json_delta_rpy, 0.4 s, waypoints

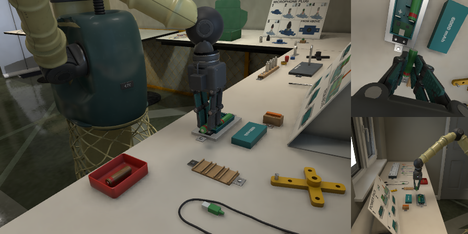R 738 -56 78, 4 1 -100, 97 22 4, 17. Camera 1192 -510 388, -72 55 -42, 63 78 -6

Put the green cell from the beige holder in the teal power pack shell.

{"arm": {"position": {"x": -53.3, "y": 71.3, "z": -1.0}, "rotation": {"roll": 0.1, "pitch": 0.1, "yaw": 0.0}, "grip": 0.07}}
